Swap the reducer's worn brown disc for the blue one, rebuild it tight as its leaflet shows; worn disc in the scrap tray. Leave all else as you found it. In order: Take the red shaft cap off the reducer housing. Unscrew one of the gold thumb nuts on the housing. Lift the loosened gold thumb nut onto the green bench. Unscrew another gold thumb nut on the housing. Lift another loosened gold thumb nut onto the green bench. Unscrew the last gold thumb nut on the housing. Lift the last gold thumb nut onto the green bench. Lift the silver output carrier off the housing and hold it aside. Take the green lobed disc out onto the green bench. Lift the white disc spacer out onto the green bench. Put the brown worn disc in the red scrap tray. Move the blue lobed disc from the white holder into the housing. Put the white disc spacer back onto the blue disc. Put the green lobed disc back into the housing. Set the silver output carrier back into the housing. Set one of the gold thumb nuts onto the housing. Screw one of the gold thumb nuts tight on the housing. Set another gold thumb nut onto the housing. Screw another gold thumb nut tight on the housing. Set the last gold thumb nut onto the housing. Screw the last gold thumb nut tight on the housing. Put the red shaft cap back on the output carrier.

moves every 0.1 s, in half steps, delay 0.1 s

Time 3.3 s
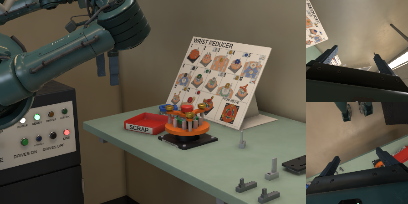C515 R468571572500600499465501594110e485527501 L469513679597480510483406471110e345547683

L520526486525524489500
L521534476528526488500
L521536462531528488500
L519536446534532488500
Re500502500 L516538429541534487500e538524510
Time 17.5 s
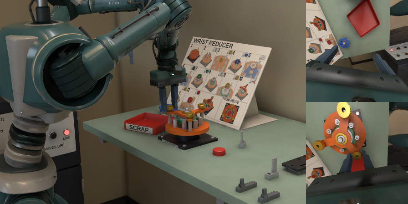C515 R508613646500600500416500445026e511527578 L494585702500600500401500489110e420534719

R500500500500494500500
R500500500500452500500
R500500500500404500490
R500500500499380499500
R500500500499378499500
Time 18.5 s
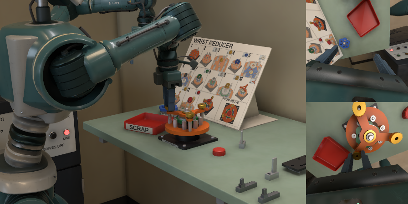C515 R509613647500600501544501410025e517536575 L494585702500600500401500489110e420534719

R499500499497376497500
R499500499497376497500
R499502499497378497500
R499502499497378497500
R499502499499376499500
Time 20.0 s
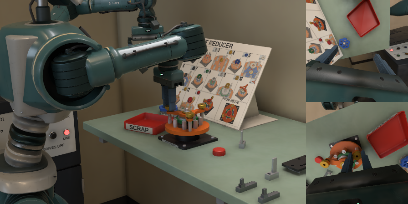C515 R509613647500600500440499580025e521549573 L494585702500600500401500489110e420534719

R497502500499424499500
hold
hold
hold
R497502500499502499510
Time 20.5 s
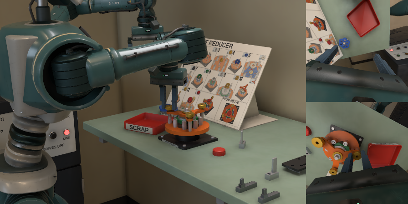C515 R509612647500600500407499536025e521550573 L494585702500600500401500489110e420534719

R497502500499510499507
R499500499500550500500
R500498500501596501500e499486499
R500500500501620501500
R501500501500622500500
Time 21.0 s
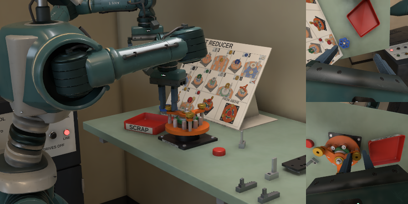C515 R508613646500600500425500566032e521549573 L494585702500600500401500489110e420534719

R500500500500622500500
R500498500501624501500
R500500500501624501500
R501500499501624501500e496480501
R500500500500624500500
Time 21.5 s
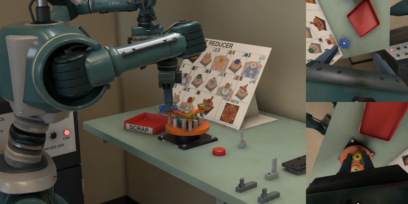C515 R508613646500600500525500597032e520546573 L494585702500600500401500489110e420534719

R500498500500624500500
R501500501501622501500
R500500500503622500500
R500500500501624501500
R500500500501624501500
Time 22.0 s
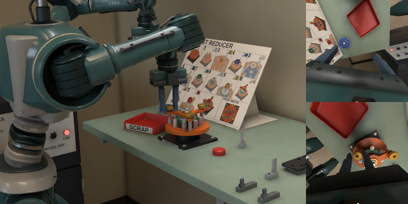C515 R509613646500600500598500520032e519542574 L494585702500600500401500489110e420534719

R503500500501624501500
R500500500500622500500e489474506
R500498500500622500500
R500500500501624501500
R500500500501624501500
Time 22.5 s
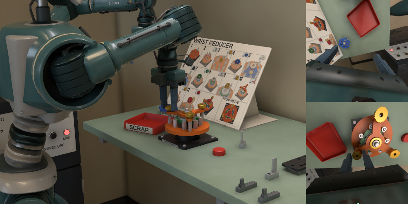C515 R508613646500600500562500421032e517537575 L494585702500600500401500489110e420534719

R500500500501624501500
R500498500501624501500
R500500500501622501500
R500500500500622500500e477470511
R501500501500616500487
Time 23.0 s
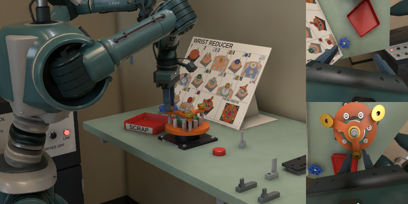C515 R508613646500600500457500410032e514531576 L494585702500600500401500489110e420534719

R501498501501574501500
R500498500501518501500
R501500499500454500500
R501500499499404499500
R501500499499382499491
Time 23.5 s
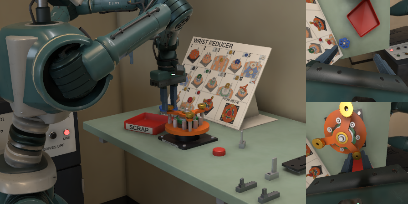C515 R508613647500600500424500435025e512528578 L494585702500600500401500489110e420535719

R501500499499378499500
R501500499499376499500
R501500499499376499500
R500500500497376497500
R500500500497376497500
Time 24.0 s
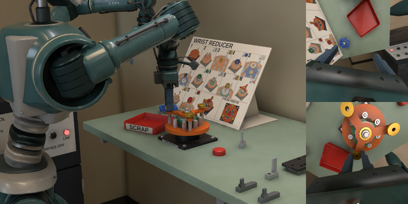C515 R508613647499600500523501403025e516535575 L493585702500600500401500489110e420535719

R500500500499376499500
R500500500499378499500e507514496
R500500500499378499500
R500500500499376499500
R500500500499376499500
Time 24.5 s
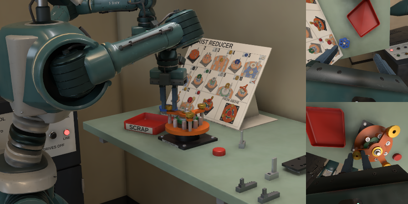C515 R509612646500600500597500477025e519540574 L494585702500600500401500490110e420534719

R500502500500376497500
R500502500500376497500
R500502500499376499500
R500502500499376499500
R500502500499378499500
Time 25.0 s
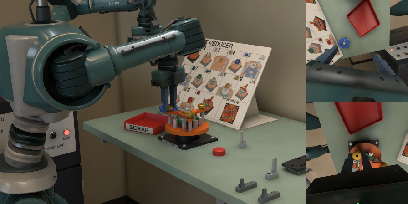C515 R509612647500600500563500577025e520545574 L494585702500600500401500489110e420534719

R500502500499376499500e501506499
R500502500499376499500
R499502499499376499500
R499502499499376499500
R499502499499376499500
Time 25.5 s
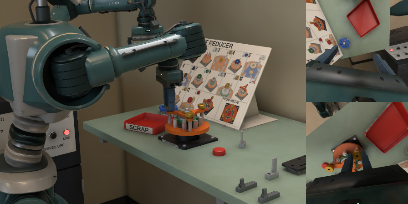C515 R509612647500600501459500591025e521548573 L494585702500600500401500489110e420534719

R499502499499384499500
R499502499499426499500
R499502499499470499500
hold
hold
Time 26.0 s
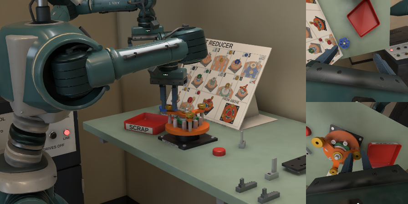C515 R509612647500600501407499536025e521550573 L494585702500600500401500489110e420534719

R499502499499502499510
R499502499499510499507
R500500500500552500500
R501498501500596500500
R501500501500620500500e496486504
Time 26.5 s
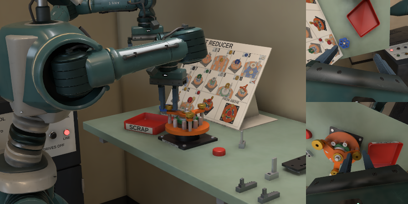C515 R509613646500600500413500549032e521550573 L494585702500600500401500489110e420534719

R500500500501622501500
R500500500501622501500
R500500500501624501500
R500500500501624501500
R500498500501622501500e496482501
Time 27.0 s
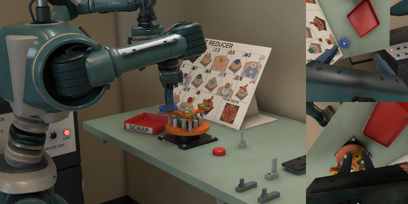C515 R509613647500600500504500600032e520547573 L494585702500600500401500489110e420534719

R500500500501622501500
R500500500501624501500
R500500500501624501500
R500498500500624500500
R500498500500624500500
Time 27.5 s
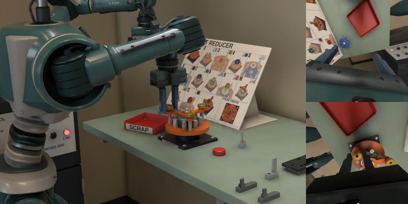C515 R509613646500600500591500541032e520543574 L494585702500600500401500489110e420535719

R500500500501624501500e492474503
R500500500501622501500
R500500500501622501500
R500500500500624500500
R500500500500624500500
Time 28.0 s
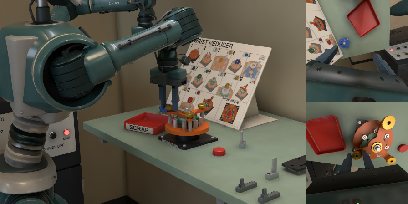C515 R509613646500600500577500437032e517538575 L494585702500600500401500489110e420534719

R500500500501624501500
R500500500501622501500
R500498500501622501500
R500498500501624501500
R500500500501624501500
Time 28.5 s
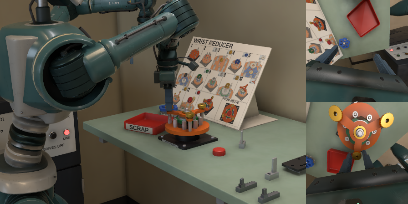C515 R509613646500600500478500403032e515533576 L494585702500600500401500489110e420534719

R501500499500614500487
R501500499500572500500
R500498500500520500500
R500500500500454500500
R500500500500404500500
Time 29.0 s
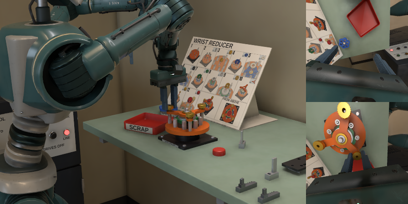C515 R508613646500600500417500444025e512528578 L493585702500600500401500489110e420534719

R500500500499382499491
R500500500499378499500
R499500499499376499500e511518494
R499500499499376499500
R499500499499376499500
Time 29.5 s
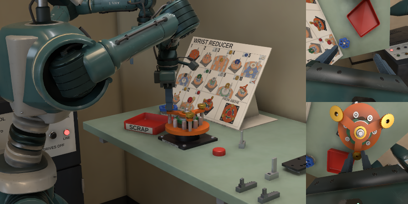C515 R509612647500600500501500400025e516534575 L494585702500600500401500489110e420534719

R499500499499376499500
R499500499499376499500
R499500499497378497500
R499500499497378497500
R499502499497376497500
